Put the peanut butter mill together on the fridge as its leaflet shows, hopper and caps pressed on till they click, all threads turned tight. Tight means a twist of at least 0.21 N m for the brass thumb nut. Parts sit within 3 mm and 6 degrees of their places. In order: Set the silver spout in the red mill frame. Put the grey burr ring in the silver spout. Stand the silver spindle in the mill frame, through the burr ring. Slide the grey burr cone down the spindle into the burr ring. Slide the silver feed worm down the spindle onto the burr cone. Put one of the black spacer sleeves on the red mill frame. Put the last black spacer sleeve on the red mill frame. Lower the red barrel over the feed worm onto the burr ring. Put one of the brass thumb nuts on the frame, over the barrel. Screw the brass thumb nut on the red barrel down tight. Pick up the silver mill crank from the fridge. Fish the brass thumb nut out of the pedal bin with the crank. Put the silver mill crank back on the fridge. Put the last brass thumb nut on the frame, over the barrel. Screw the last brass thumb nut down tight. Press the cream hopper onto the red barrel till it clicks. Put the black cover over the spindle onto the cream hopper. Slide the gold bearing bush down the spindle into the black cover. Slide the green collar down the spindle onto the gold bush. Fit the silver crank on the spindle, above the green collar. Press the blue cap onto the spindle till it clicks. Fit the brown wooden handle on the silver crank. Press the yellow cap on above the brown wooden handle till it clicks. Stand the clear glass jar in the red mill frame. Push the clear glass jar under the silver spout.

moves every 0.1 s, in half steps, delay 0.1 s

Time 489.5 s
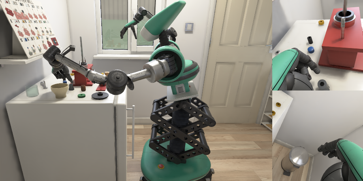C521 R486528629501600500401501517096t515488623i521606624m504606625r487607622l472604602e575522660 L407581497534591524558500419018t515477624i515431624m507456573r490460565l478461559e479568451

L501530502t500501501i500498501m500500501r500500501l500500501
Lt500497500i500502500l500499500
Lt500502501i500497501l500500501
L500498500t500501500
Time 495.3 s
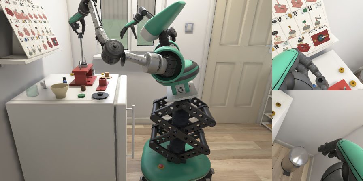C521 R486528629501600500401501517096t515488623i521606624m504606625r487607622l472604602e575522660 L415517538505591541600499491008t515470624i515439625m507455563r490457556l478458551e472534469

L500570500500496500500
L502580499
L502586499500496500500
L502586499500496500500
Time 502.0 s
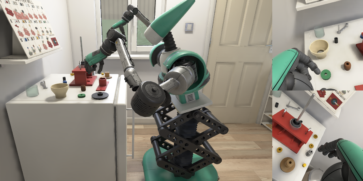C521 R465528560501600500401501489096t515488623i521606624m504606625r487607622l472604602e542522615 L449559457489591540597501524018t515477624i515430626m507457574r490460566l478461560e514561380

B504556556
B503547548
B503534535
B502518519
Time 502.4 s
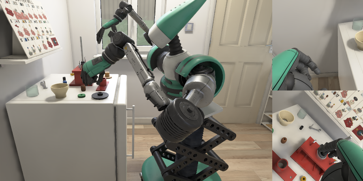C521 R459528524501600501403501475096t515488623i521606624m504606625r487607622l472604602e527522590 L457559420483590539593501537018t515477624i515430626m507457574r490460566l478461560e532561354

hold
hold
hold
hold
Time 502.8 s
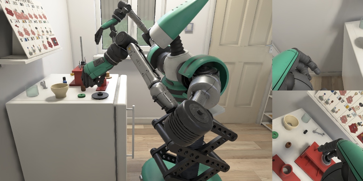C521 R458529524501600500403501474096t515488623i521606624m504606625r487607622l472604602e526522588 L458559419483591538593501538018t515477624i515430626m507457574r490460566l478461560e533561352

hold
hold
hold
hold
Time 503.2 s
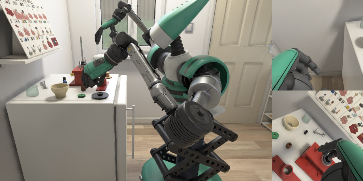C521 R458528523501600500403501474096t515488623i521606624m504606625r487607622l472604602e526522588 L458559418483591539593501538018t515477624i515430626m507457574r490460566l478461560e533561352

hold
hold
hold
Ri501500500r500495501
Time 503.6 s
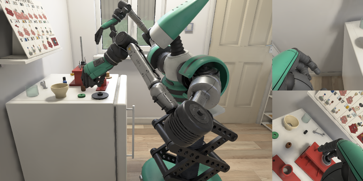C521 R459528523501600500403501474096t515488623i521606624m504606625r487607622l472604602e526522588 L458559418483591539593501538018t515477624i515430626m507457574r490460566l478461560e533561352

Rm501500500r500472499l501485506
Ri502500500m502500500r501440477l505454502
Rr502440452l507436478
Rr504464447l506451454
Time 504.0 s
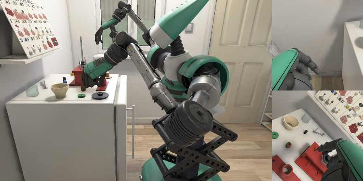C521 R459528523501600500403501474096t515488623i523605624m506606625r488549601l475559605e526522588 L458559418483591539593501538018t515477624i515430626m507457574r490460566l478461560e533561352

Rr503491465l504479458
Rr500500487l501498479
Rl500502494
R496500508t500504501i501493501m500496500l501501496
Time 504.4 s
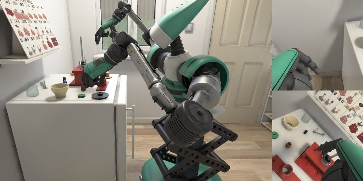C521 R459528523501600500403501474096t515488623i523606624m506606625r490540567l478538563e526522588 L458559418483591539593501538018t515477624i515430626m507457574r490460566l478461560e533561352

R486500527496498498500t500510501i501487501m500490500
R473504552490498497500t500511501i500486501m500488500
R458508576488498497500t500512500i500488500m500488500l500500499
R448512589488496497500t500512500i500488500m500488500
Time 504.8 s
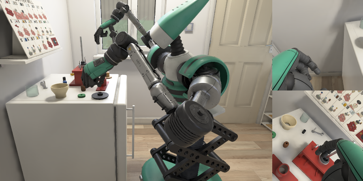C521 R454529532502600495404501473078t515499624i524590626m506594625r490540567l479539560e523531591 L458559418483591539593501538018t515477624i515430626m507457574r490460566l478461560e533561352

R442516592486496496500t500513500i500489500m500488500
R440522591486496496500t500514500i500490500m500488500
R438526590486496496500t500505500i500495500m500494500
R437536588486496496500t500503500i500497500m500495500
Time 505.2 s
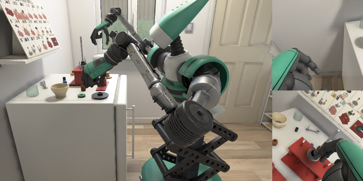C521 R442533549506599484405501470050t515514624i524578626m506581625r490540567l479539560e517543592 L458559418483591539593501538018t515477624i515430626m507457574r490460566l478461560e533562352

R439548581486496496500t500503500m501496500
R443560576488498497500t500506499i500496499m500496499r500500499
R449572568488498497500t499500500i500499500m500499500
R454582562486496496500t500501500m500499500
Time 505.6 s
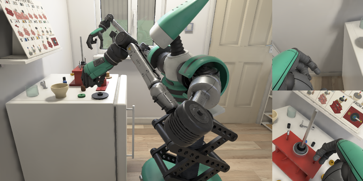C521 R431545564509596475405500468043t515518624i524575625m506577625r490540566l479539559e513551592 L458559418483591539593501538018t515477624i515430626m507457574r490460566l478461560e533561352

R461590557486496496500
R467594552486496496500i500501500e487552490
R473596547486496496500
R480592542488496494500m500501500
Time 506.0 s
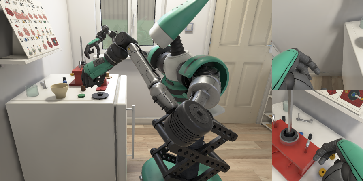C521 R424563575513593465406500465044t515517624i524577625m506576625r490540566l479539559e510562590 L458559418483591539593501538018t515477624i515430626m507457574r490460566l478461560e533561352

R483584534492498496500
R487564526494500499500
R494534515497500500500
hold
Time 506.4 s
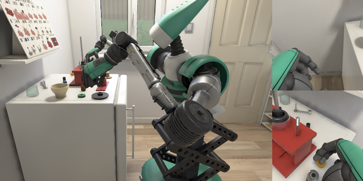C521 R422577580515590460407500464045t515517624i524577625m506577625r490540566l479539559e509567588 L458559418483591539593501538018t515477624i515430626m507457574r490460566l478461560e534561352

hold
hold
hold
hold
R499514496500494500500
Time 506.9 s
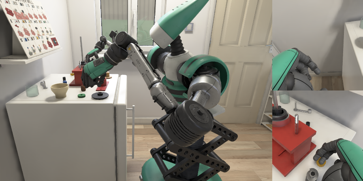C521 R422577580515591461407500464045t515517624i524577625m506577625r490540566l479539559e509567588 L458559418483591539593501538018t515477624i515430626m507457574r490460566l478461560e534561352

R498530494500488500500t500507499i500496499m500497499
R496544495500488500500t500502500i500498500m500498500
R497542500t500506500i500497500m500497500
R500530500t501514498i499493500m500493499r500501498l500500498
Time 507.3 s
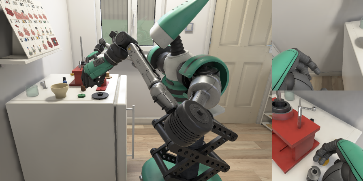C521 R421584579518591462409500458039t515521624i524575625m506575625r490540566l479539559e508570587 L458559418483591539593501538018t515477624i515430626m507457574r490460566l478461560e534561352

Rt500501500i500499500m500499500r500501500l501500500
Rt500495500i500501500r500500501l500500501
Rt499491501
Ri500502500
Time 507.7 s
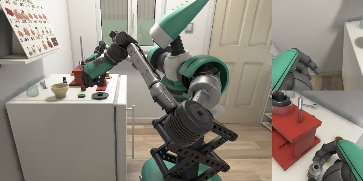C521 R421585579518591462409500458037t515521624i524573625m506574625r490540566l479539560e508571587 L458559418483591539593501538018t515477624i515430626m507457574r490460566l478461560e533561352

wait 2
R499498498
R496498498
R496500498
hold
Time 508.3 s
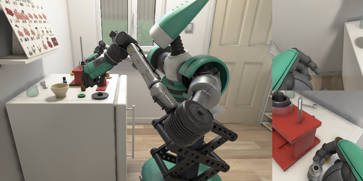C521 R421585579518591462409500458039t515520624i524574625m506574625r490540566l478539560e508570587 L458559418483591539593501538018t515477624i515430626m507457574r490460566l478461560e534561352

hold
hold
Rt500505500i500496500m500496500
hold
Rt500505500i500496500m500496500
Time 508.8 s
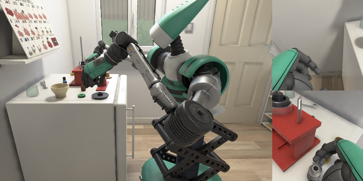C521 R421585579518591462409500458033t515523624i524571625m506571625r490540566l478539560e508570587 L458559418483591539593501538018t515477624i515430626m507457574r490460566l478461560e534561352

Rt500504500i500496500m500496500
Rt500503500i500496500m500496500
Rt500503500i500496500m500496500
Rt500504500i500496500m500496500
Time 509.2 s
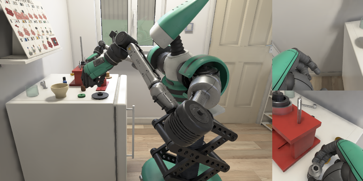C521 R421585579518591462409500458025t515527624i524567625m506566625r490540566l478539560e508570587 L458559418483591539593501538018t515477624i515430626m507457574r490460566l478461560e533561352

Rt500499500i500495500m500496500
Rt500502500i500499500m500499500
Rt501507498i500498499m500498499r500500498l501500498
Rt501513497i499498499m500498499r500500497l501500497
Ri499496499m500496498
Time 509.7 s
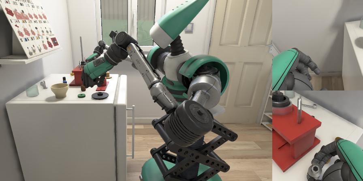C521 R421585579518591462409500458023t515527624i524566625m506565625r490540565l479539559e508570587 L458559418483591539593501538018t515477624i515430626m507457574r490460566l478461560e533561352

R502488499500502500500i499494498m500495498r500500497l501500497
R502468499500506500500m500494498r500500497
R503440495500512500500l501500498
R506418488500524500500r500500497l500500498
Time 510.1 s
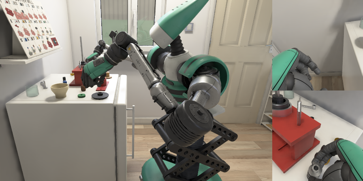C521 R421582579517591461408500460022t515528624i524566625m507565625r490540562l479539556e508569587 L458559418483591538593501538018t515477624i515430626m507457574r490460566l478461560e533561352

R507402479500532500500
R504396473500536500500t501511497r500500497l500500498
R502394470500538500500
R498394468499538498500r500501498l500501498
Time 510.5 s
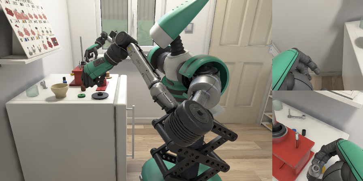C521 R421562575508591459402500481022t515528624i524565625m507565625r491540559l479539553e511563590 L458559418483591538593501538018t515477624i515430626m507457574r490460566l478461560e533561352

R491392469499538498500
R480394472500538500500e540350512
R468404472500538500500r499501499l500501499
R453416466498536501500
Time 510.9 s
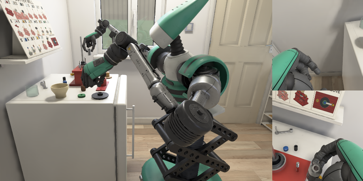C521 R418542569498591459400501508022t515528624i524565625m507565625r491541557l479540552e517536591 L458559419483591538593501538018t515477624i515430626m507457574r490460566l478461560e534561352

R451424455498532501500
R466424441498528501500i499495499r500502499l500501499
R487420429498520501500
R503418426
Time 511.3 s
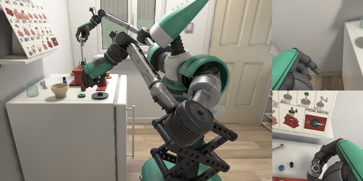C521 R410527559489591460404501529022t515528624i523566625m507565625r490542556l478541551e516516582 L458559418483591538593501538018t515477624i515430626m507457574r490460566l478461560e534561352

R509422431
R511430440
R508450455
R505474478
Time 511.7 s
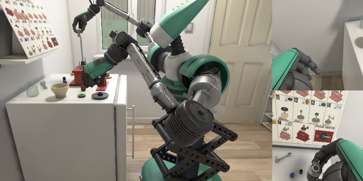C521 R411512546488591460405501531022t515528624i523566625m507565625r490543556l478542551e515506575 L458559418483591538593501538018t515477624i515430626m507457574r490460566l478461560e534561352

hold
hold
hold
hold
